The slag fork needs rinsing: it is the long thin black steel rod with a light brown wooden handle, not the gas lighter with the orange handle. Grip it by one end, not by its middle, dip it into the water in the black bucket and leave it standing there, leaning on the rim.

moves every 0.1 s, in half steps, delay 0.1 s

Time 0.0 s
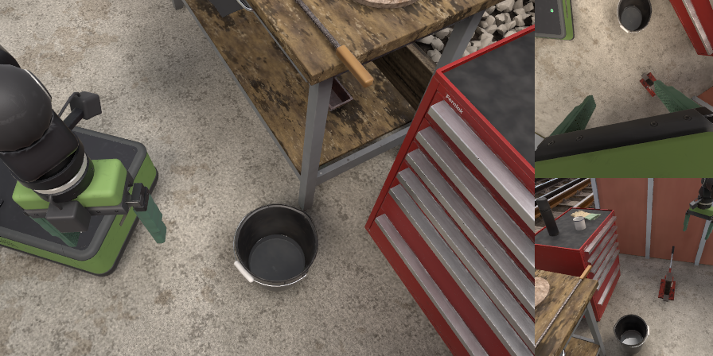C561 R445640309506600494600494501110e424573330

hold
R511500506501504496500
R527498513505508491500
R551498525509516484500
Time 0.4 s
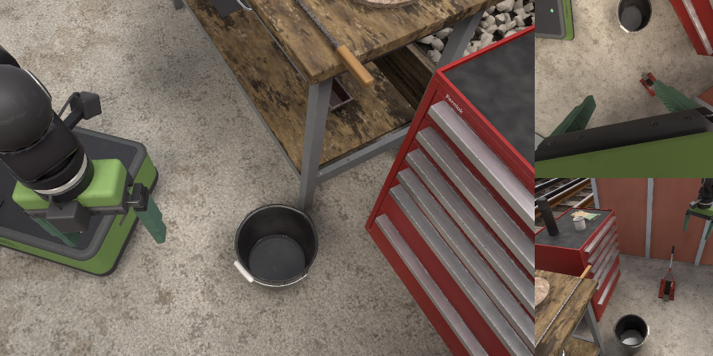C561 R446640309506600494600494500110e424573331

R575494534515524478500
R590492541520532475500
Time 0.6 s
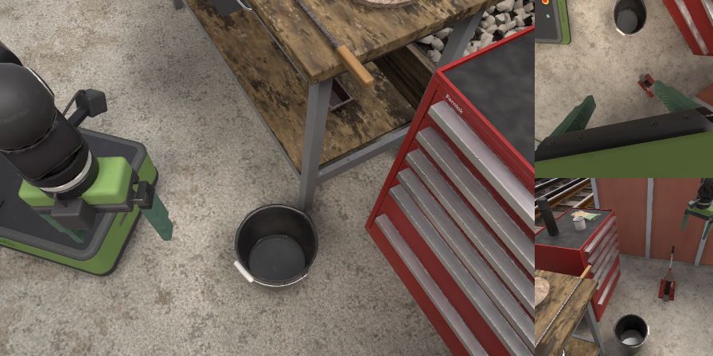C561 R449640311509599496600491497110e425573331

R597488545523534474500
R596484547525536474500
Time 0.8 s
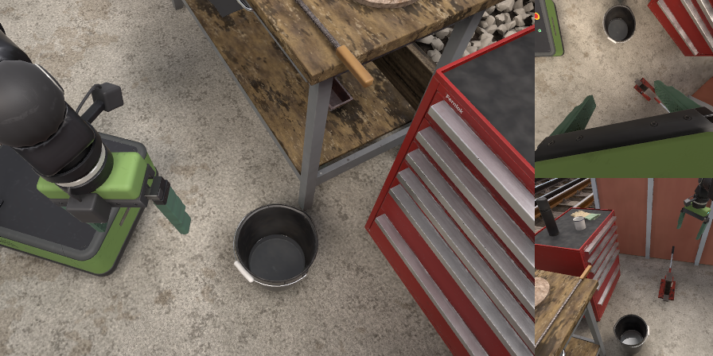C561 R456639314516599500598484488110e427573331

R596480549525536474500
R592478548527536475500
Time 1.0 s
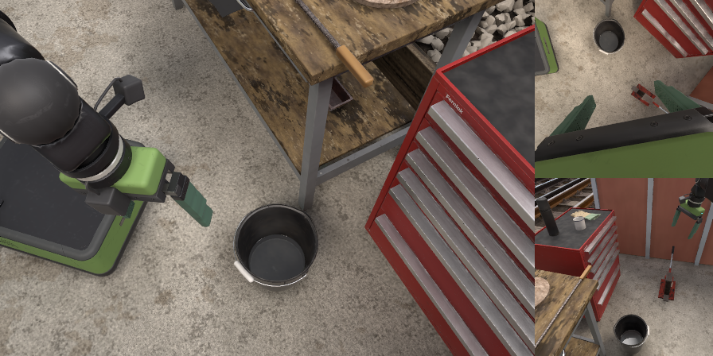C561 R464638318523597505595479477110e430573332

R590476547528536477500
R586474546529534480500
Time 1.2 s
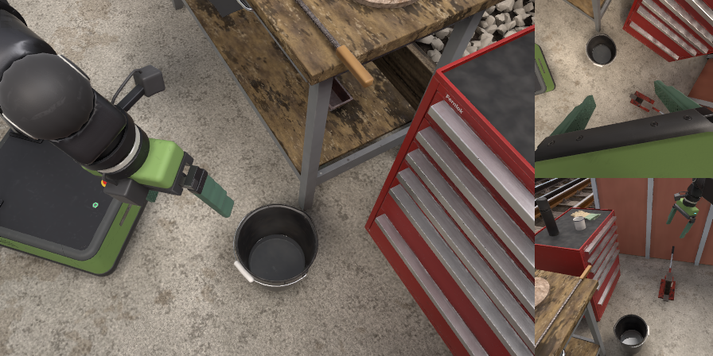C561 R471636322531595509590474465110e432573333

R586472546531534481500
R582472545533534483500
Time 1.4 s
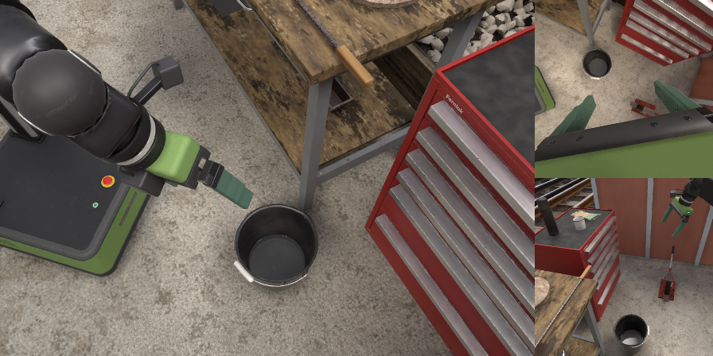C561 R479635326537592513585472454110e435573333

R580470544534536486500
R577470543533536487500
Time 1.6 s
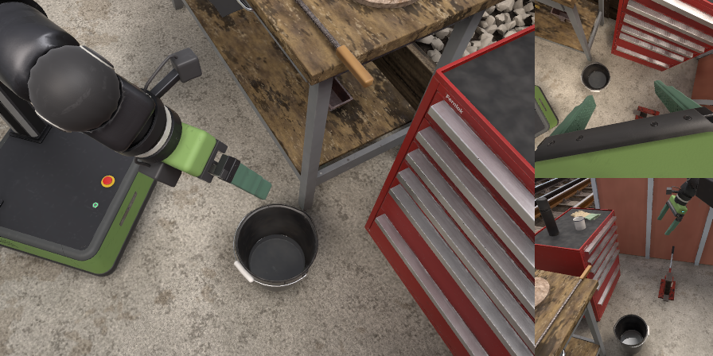C561 R486632330543589517578473444110e438573334

R574470544535534490500
R572468544537534491500
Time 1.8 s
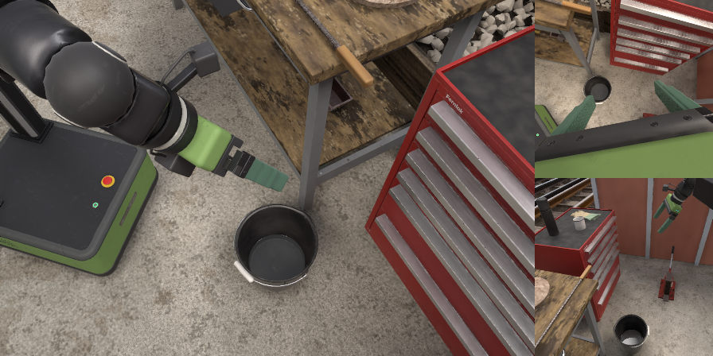C561 R492630333548585521571476434110e440573335

R570468543538534493500
R567470540537534495500
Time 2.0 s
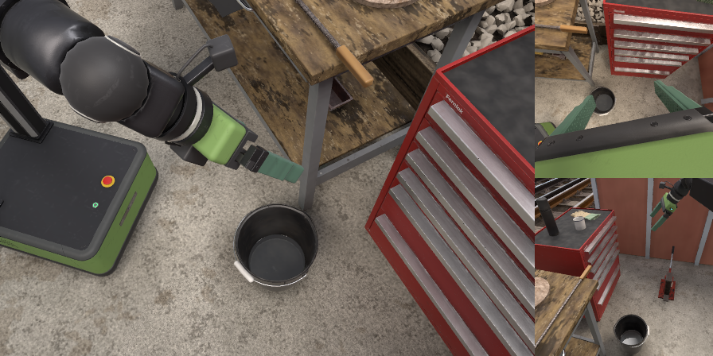C561 R498628337552582524564481425110e443573336

R565470539537532497500
R565472541539532498500
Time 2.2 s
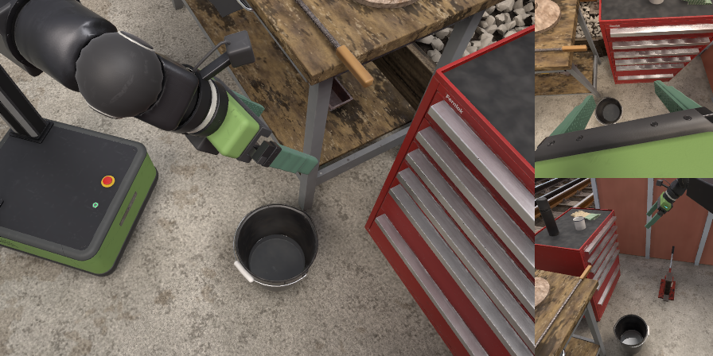C561 R504625340556578527555489418110e446573337

R562472543538532499500
R558474542539532502500
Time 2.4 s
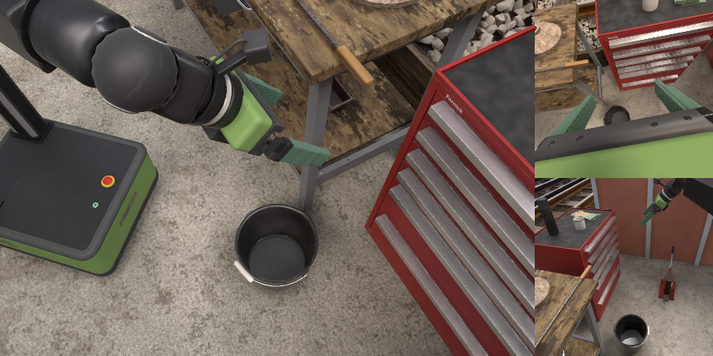C561 R509623343559575530548498412110e449573338

R557474539539530504500
R555476538540530506500
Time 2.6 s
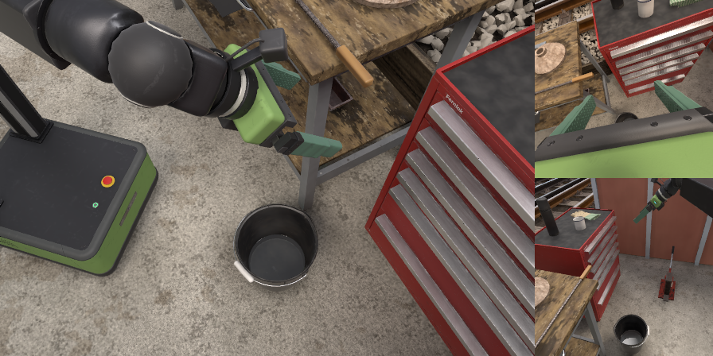C561 R514621347562571533539508408110e452573340

R552478540539530508500
R547482536537528510500
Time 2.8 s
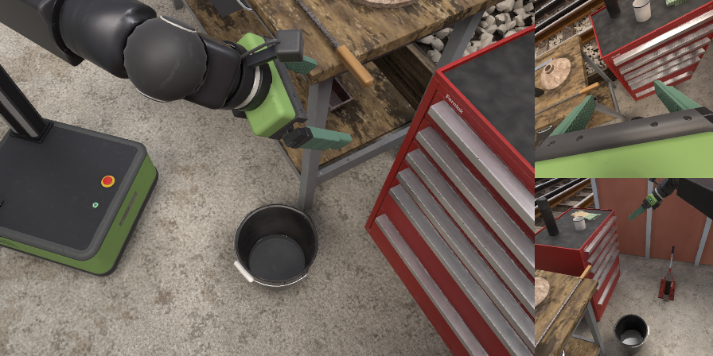C561 R518619350564569535531519407110e455573341

R540484532532524510500
R534488525525518508500
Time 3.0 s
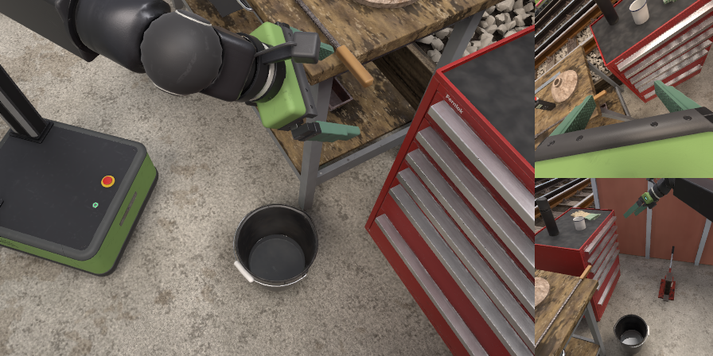C561 R522618353565566537522530407110e458573342

R525492520518514508500
R517494514513510506500
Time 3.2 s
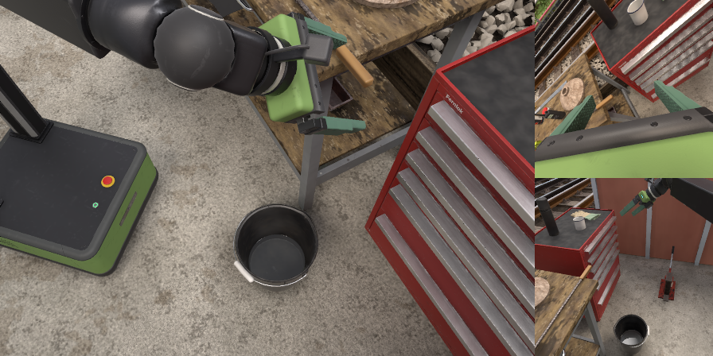C561 R526617355566565539516538409110e461573343

hold
hold
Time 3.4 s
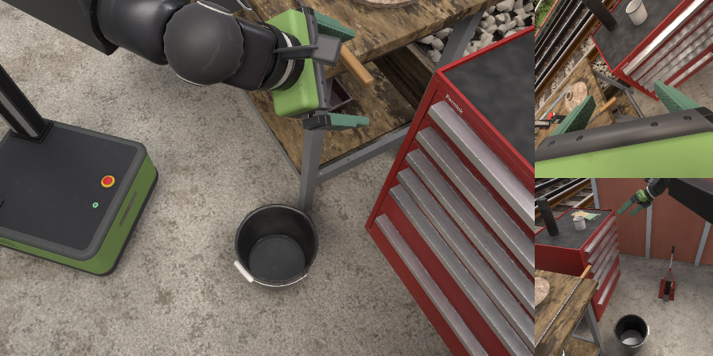C561 R527616357565565539512542410110e462573344

hold
hold
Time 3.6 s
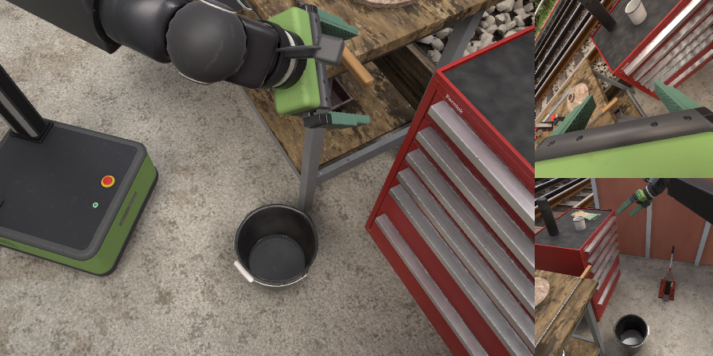C561 R528616357565565539511544411110e463573344

R500502500
R500510500e500510500
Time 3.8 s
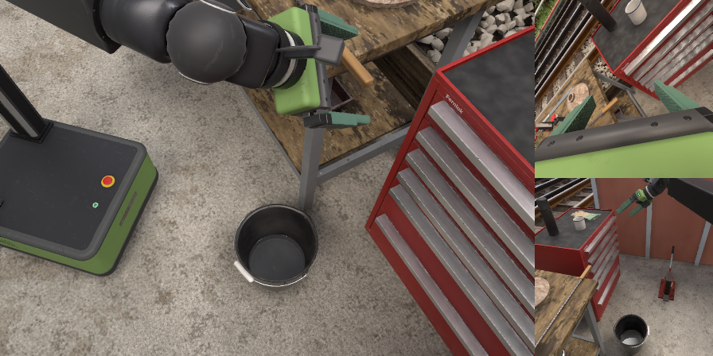C561 R528616357565564539511544411110e463573344

R500522500e500522500
R500536500e498538499
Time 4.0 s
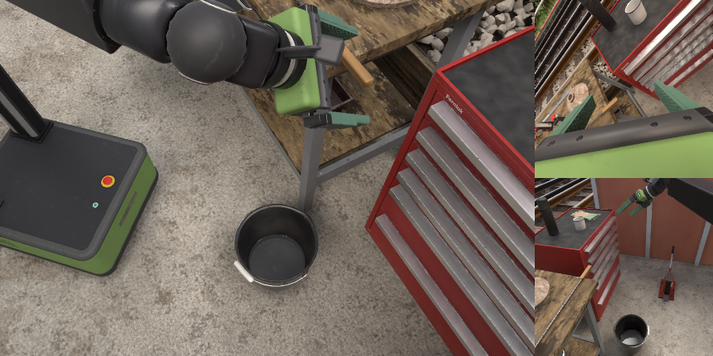C561 R528616357565565539511543411110e463573344

R500548500e500548500
R500558500e502554501
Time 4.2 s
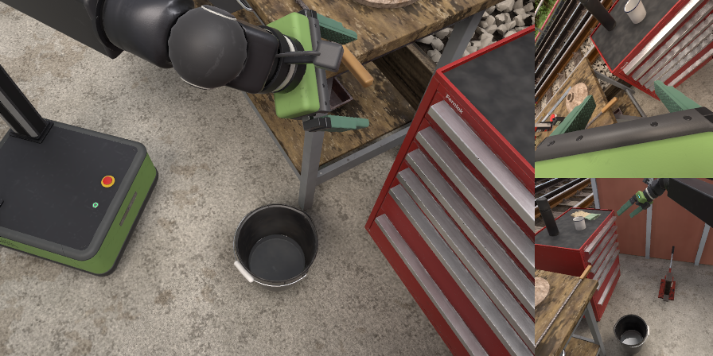C561 R528619357565565539511544411110e463576344

R500570500e505558504
R500574500e505560504
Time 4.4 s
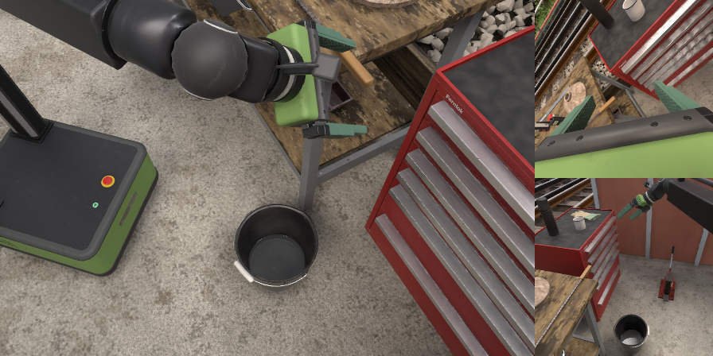C561 R528623357565565539511543411110e463580344

R500570500e503560503
R500568500e502560501
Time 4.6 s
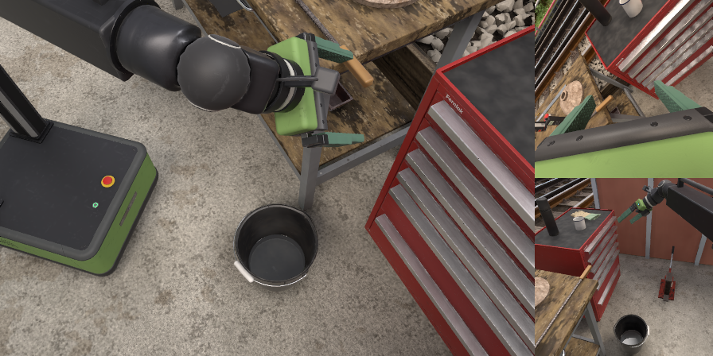C561 R528629357565565539510543410110e463585345

R500564500e500560500
R500564500e500560500
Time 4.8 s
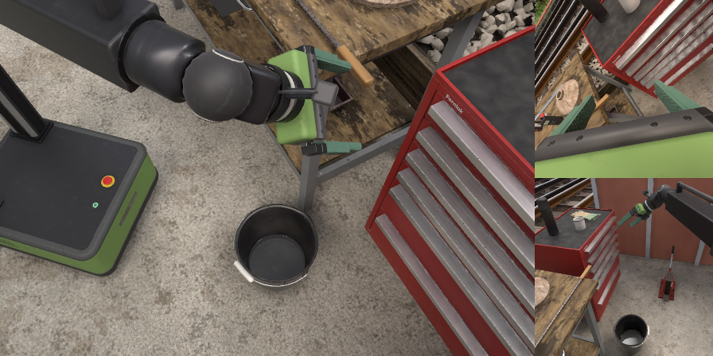C561 R528634357565566539510543410110e463590345

R500564500e500560500
R500566500e502560501
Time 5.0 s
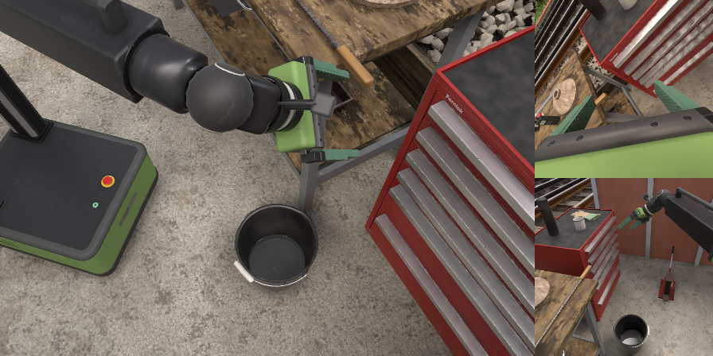C561 R528639357565566539510543410110e463595345

R500566500e502560501
R500564500e500560500
